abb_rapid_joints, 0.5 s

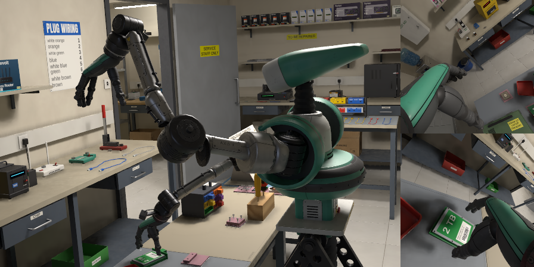R joints 67 7 -95 62 33 -69 93, 573 -2 50, 1 1 -100, 93 -36 1, 90, tips 15 -5 124, 24 98 126, 6 103 125, -10 40 66, -22 39 60. L joints 105 48 -45 78 68 -113 19, 482 331 625, 0 0 -100, -100 1 0, 96, tips 15 12 123, 21 -106 124, 4 -106 125, -13 -107 122, -28 -104 102. Torso joints 406. Base. Camera -290 1462 763, 39 -90 -18, -92 -39 -6
T_ROB_R: MoveAbsJ [67.1,7.3,-95.3,61.7,33.0,-68.9,93.1], vmax, fine, tool0;
T_ROB_R: g_MoveTo 90.2;
T_ROB_R: Set_thumb [15.4,-4.6,124.2];
T_ROB_R: Set_index [23.8,98.0,125.5];
T_ROB_R: Set_middle [6.3,103.1,124.9];
T_ROB_R: Set_ring [-9.9,39.9,66.0];
T_ROB_R: Set_little [-21.6,39.0,59.9];
T_ROB_L: MoveAbsJ [105.3,47.8,-44.9,77.8,68.5,-113.1,19.4], vmax, fine, tool0;
T_ROB_L: g_MoveTo 96.0;
T_ROB_L: Set_thumb [15.1,12.0,123.1];
T_ROB_L: Set_index [21.1,-105.7,124.2];
T_ROB_L: Set_middle [4.0,-106.2,125.3];
T_ROB_L: Set_ring [-12.5,-106.9,121.6];
T_ROB_L: Set_little [-28.1,-104.4,102.2];
Set_torso [406.0];
Set_base [0.0,0.0,0.0];

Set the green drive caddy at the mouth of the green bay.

T_ROB_R: MoveAbsJ [67.2,7.0,-95.3,61.2,33.4,-69.4,92.4], vmax, fine, tool0;
T_ROB_R: g_MoveTo 88.3;
T_ROB_R: Set_thumb [15.4,-4.8,124.1];
T_ROB_R: Set_index [23.7,98.7,125.5];
T_ROB_R: Set_middle [6.4,98.5,124.9];
T_ROB_R: Set_ring [-9.9,39.9,66.1];
T_ROB_R: Set_little [-21.0,39.7,59.6];
T_ROB_L: MoveAbsJ [105.2,47.9,-44.8,77.9,68.5,-113.1,19.4], vmax, fine, tool0;
Set_base [-0.2,0.0,0.0];
